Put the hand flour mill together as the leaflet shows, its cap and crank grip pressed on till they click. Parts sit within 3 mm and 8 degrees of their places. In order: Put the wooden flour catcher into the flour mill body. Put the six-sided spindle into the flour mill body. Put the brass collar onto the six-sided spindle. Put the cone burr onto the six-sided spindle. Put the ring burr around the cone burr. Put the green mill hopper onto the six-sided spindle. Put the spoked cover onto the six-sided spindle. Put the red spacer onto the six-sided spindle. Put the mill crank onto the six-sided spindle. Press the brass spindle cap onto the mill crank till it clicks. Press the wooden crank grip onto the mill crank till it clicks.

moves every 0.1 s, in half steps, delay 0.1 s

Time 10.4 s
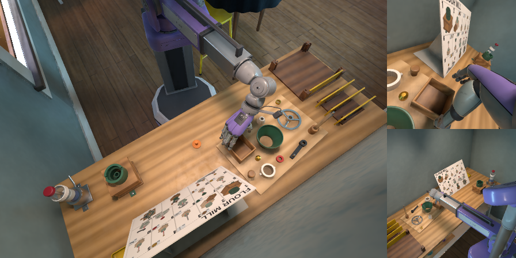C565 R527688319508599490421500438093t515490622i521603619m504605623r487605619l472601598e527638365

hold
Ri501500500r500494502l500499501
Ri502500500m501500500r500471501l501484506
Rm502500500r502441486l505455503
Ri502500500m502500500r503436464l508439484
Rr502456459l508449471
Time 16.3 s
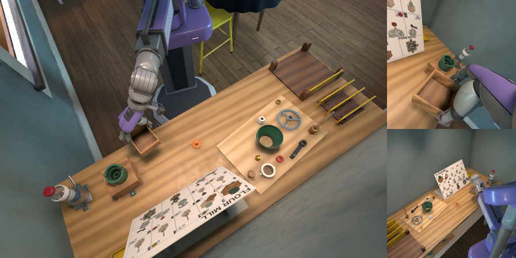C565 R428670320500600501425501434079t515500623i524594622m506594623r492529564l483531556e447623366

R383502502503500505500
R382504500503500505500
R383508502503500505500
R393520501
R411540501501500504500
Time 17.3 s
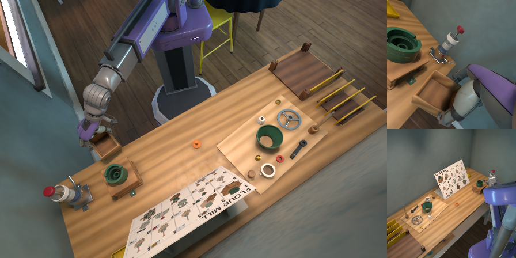C565 R385685321496600505425500434079t514500623i524594622m507594623r492529564l483531557e413636363

R515534479
R514520482
hold
Rt505547491m499477498
hold
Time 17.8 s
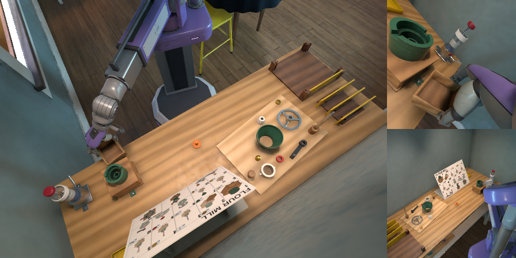C565 R387694317496600505425500434079t514500623i524594622m507594623r492529564l483531557e415643359

hold
hold
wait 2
R502498501
hold
hold
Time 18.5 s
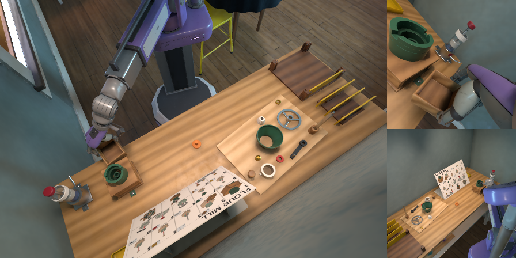C565 R388694317496600505425500434079t516499623i524594622m506594623r492529564l483531557e416643359

hold
R498498499500498500500
R497500495
R496500491499496498500
R495500489
R495498489499496498500t502547491i498470500m500478498
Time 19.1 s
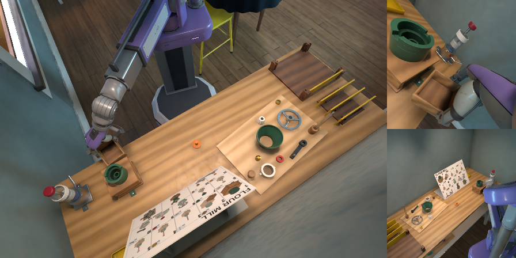C565 R387694316496600505426501433079t516499623i524594622m506594623r492529564l483531557e415643358

R496500491499496498500
R500500492
R504498491
R506498490
R506496492
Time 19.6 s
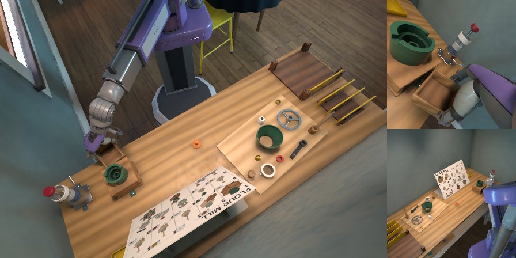C565 R387694313497600505427501431079t515499623i524594622m506594623r492529564l483531557e413643356

R505492495
R503488495
R501490496
R500496494498500499500
R500500492497500497500
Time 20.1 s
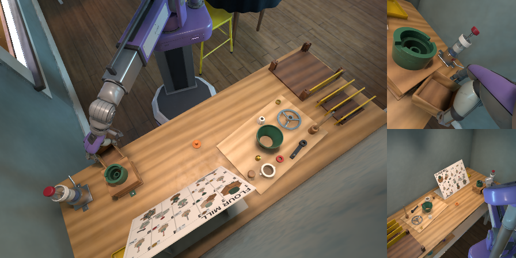C565 R388693311497600505427501431079t515499623i524594622m506594623r492529564l483531557e414642354

R496500491495500497500
R497502495492502494500
R501504498489504490500
R505506497489504490500
R507504496492506494500
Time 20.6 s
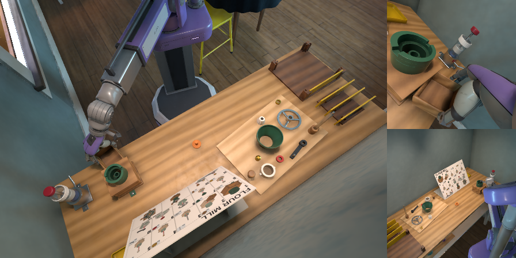C565 R388694309501600500427501432079t513500623i524594622m506594623r492529564l483531557e412643354

R509502496493508496500
R511502495493510496500
R509502496495510495500t506547491m500477498
R509502496495510497500
R510500497495510497500
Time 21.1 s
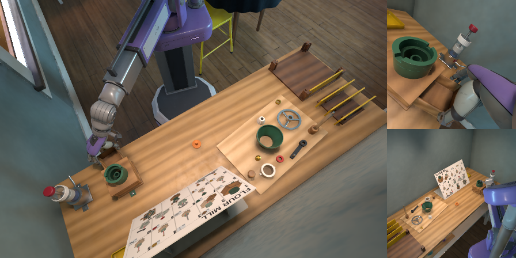C565 R390696307506600494422501437079t513500623i524594622m507594623r492529564l483531557e414645355

R509500496495510497500
R509502496495510497500
R509502496495508497500
R509502494495506497500
R509502494496506499500
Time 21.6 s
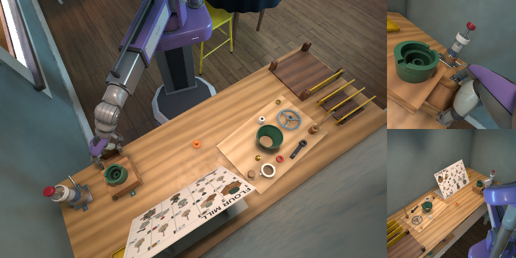C565 R393696306508599490417501444079t515499623i524594622m507594623r492529564l483531557e417646354

R509502494498506499500
R509500494
R508500492
R506498492498500499500
R506498492
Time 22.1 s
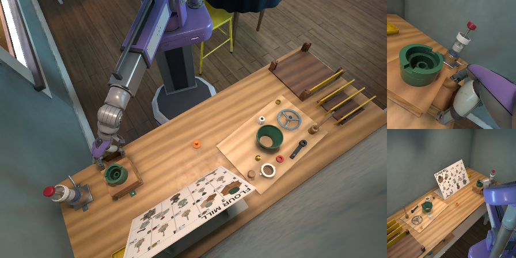C565 R395697304509599488416501446080t515499623i524594622m507594623r492529564l483531557e418646352

hold
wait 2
R500498500t503534496i498480501m500484499
Rt501510500i499494501m500495500
R501498502t500499500i500501500m500501500r501500500l501500500
Rr500500499l500500499
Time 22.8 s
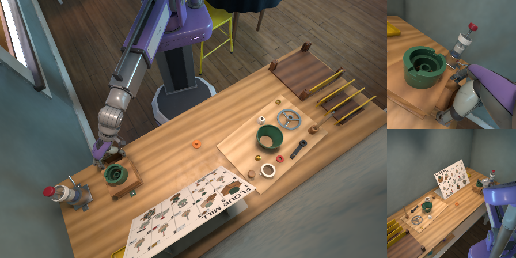C565 R396697303509599487416501446082t516498623i524596621m506595623r493529564l483531556e419646352

Rt499499500m500501500r499500500l499500500
Ri500501500m500501500r499500500l500500501
Rt500498500i500503499m500503500l500500501
Rt500496499i500507498m500507500r500500503l501499504
Rt500494499i500507498m500508500r500501507l501499506
Rt500494499i500506498r500501505l500500507
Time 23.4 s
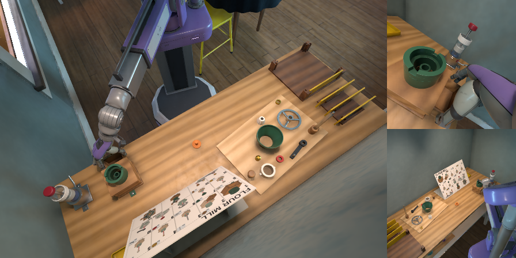C565 R396697303509599487416501446089t515495623i524599621m507599623r492529565l483531557e419646352

Rt500496500i500503499r499503506l500501505
Rt500499500i500501500r499502505l499502508
hold
Rr500501503
Rr500500502
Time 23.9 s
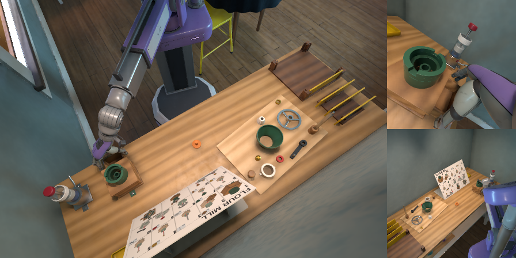C565 R396697303509599487416501446093t515490622i524604619m507605623r491531575l482531567e419646352

Rl501501502
Rr500500501
hold
R499500504
R491500519
R479498537
R464498559
R452502569
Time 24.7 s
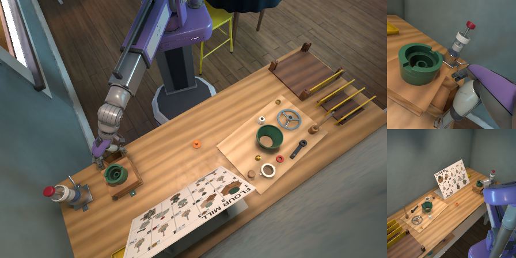C565 R394697306509599487416501446093t515490622i524604619m507605623r491532578l482532570e417646355

R443512542
R437522506
R438528477
R450528466
R474520463
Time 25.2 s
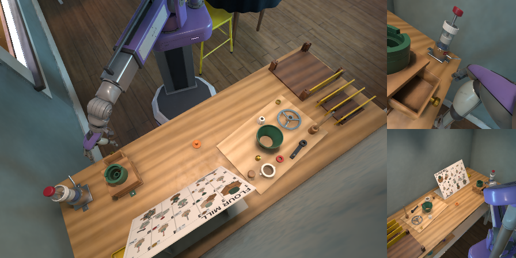C565 R380701313510599487416501446093t515490622i524604619m507605623r491532578l482532570e406650361

R498510461l500500501
R513502463
R519500464
R520498468
R518498473
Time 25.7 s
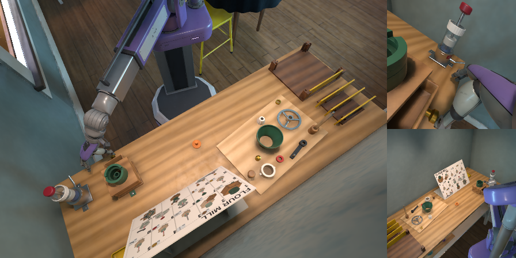C565 R379704303509599487416501446093t515490622i524604619m507605623r491532578l482532570e404652351

R512498484
R505498495
hold
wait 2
R503498497
R504498493
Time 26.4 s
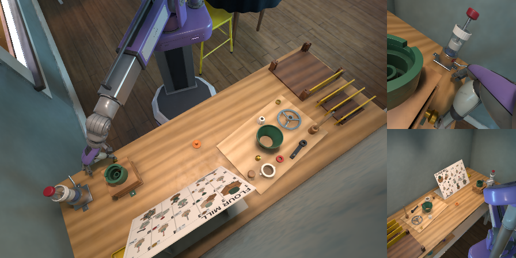C565 R381704299509599487416501446093t515490622i524604619m507605623r491532578l482532570e406652347

R506498490
R506498490
R508498492
R508498492
R508498490
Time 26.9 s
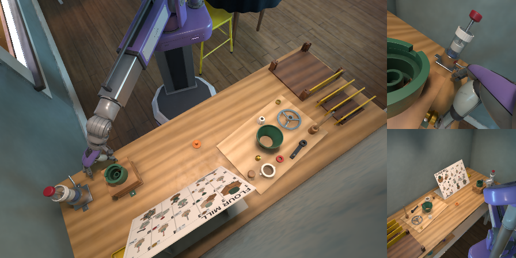C565 R383704297509599487416501446093t515490622i524604619m507605623r491532578l482532570e407652345

R506498492
hold
hold
R499498502t505501501
R494496510
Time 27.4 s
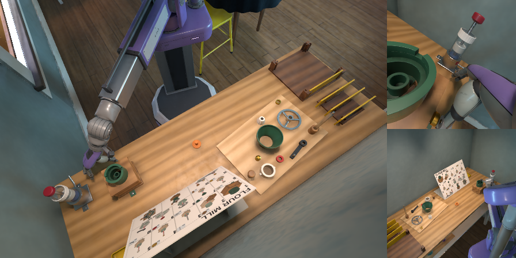C565 R384704296509599487416501446093t512490622i524604619m507605623r491532578l482532570e408652344

R490490517t506501501
R486478524
R486466524t500500499
R489464520t498500499
R494470510
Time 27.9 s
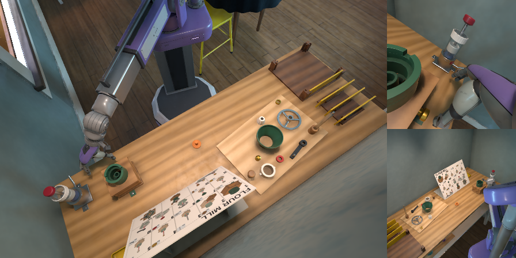C565 R381699300509599487416501446093t517491622i524604619m507605623r491532578l482532570e406649348

R497484505
hold
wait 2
Ri499499500
Ri497499500m499488501
Ri494500500m498459493
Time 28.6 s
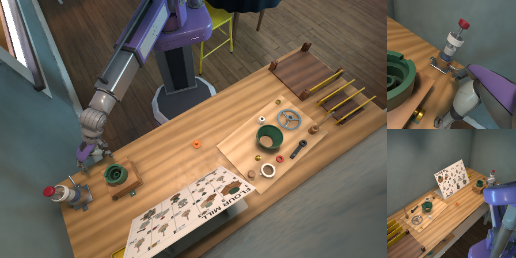C565 R380697301509599487416501446093t516490622i524604619m507604623r491532578l482532570e406646349

Ri493500500m499444480
Ri494500500m500448469
Rm503471474
Rm502489486
Rm500495492
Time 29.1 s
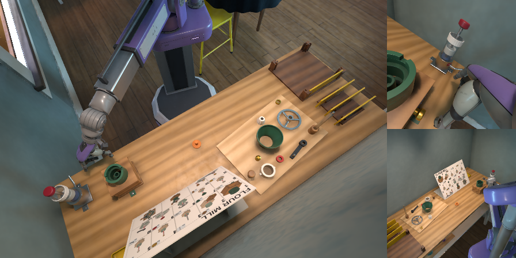C565 R380697301509599487416501446066t516490622i515603618m506539594r491532578l482532570e406646349

Rm500497493
R501488502t499505500i500497501
R501470502t500509500i500494502
R504446501500498500500t500511500i500491502
R513420503500496500500t500511500i500490502
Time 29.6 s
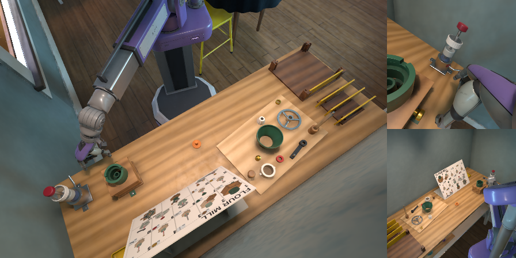C565 R380693301509599487416501446056t515497622i515600620m506536587r491532578l482532570e406644349

R537416507501490502500t500511500i500491502
R571432512501482502500t500511500i500496501
R597458516502474501500t500509500i500496501
R610476518502470501500t500507500i500494501
R614486517502468501500t500505500i500491501
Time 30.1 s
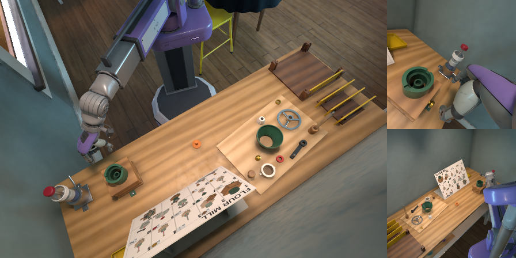C565 R396678303509599489424500435036t515512622i516589622m506536587r491532578l482532570e415631353

R614490517502468499500t500504500i500489500
R614490517502468499500t500504500i500489500
R617488519500468500500t499504500i499489500
R617488519500468500500t499505500i499494500
R617490519502470499500t500506500
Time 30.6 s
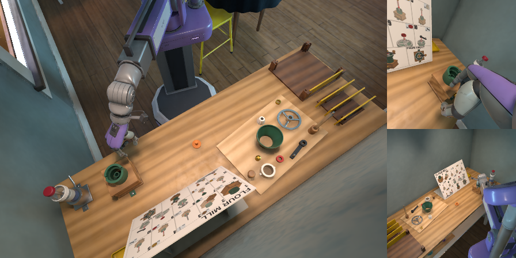C565 R425675307510599493444500417021t515519622i515573623m506536587r491532578l482532570e433628360

R617490519502470501500t500498500
R616488517502468501500t501506498i501487498m500499498r500499498l501500499
R616488517500468500500t500499500i500501500m501500500r500499500l500501500
R614488517500468500500t500504500i500500501
R617490519500468500500t501511498i501494499m500500499r500500499l501500500
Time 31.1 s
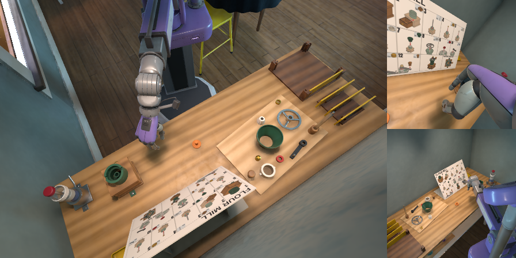C565 R453672312509600497468500405014t515523621i515567622m506536586r491531578l482532570e452626365

R615490519502468499500t500500501i500502500m499500501r500501500l501500501
R614490517502468499500t500501500i500499500r500500499
R614488517500468500500t499496502i499506501m500500501r499500500
R617488519500468500500t500499500
R615488519500468500500
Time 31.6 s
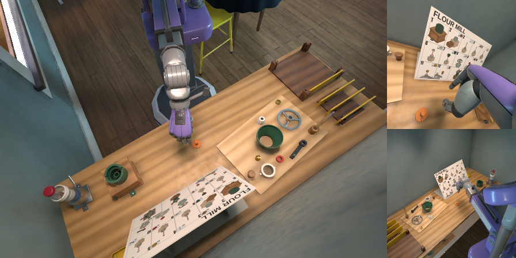C565 R485670317508600500498500400012t515525622i515570623m506536587r491531578l482532570e473623369

R614488517500470500500
R614488517500470500500
R614488517500468500500r501500500
R614488517500468500500
R614488517500468500500
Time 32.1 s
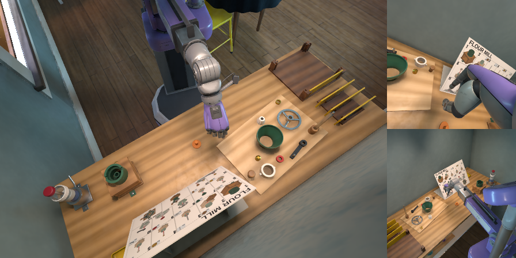C565 R511667320506600502522500402013t515525622i515570623m506536587r491532578l482532570e488621369

R614490517500468500500
R614490517498470501500
R614488517498470501500
R615488519498468501500
R614488517500468500500
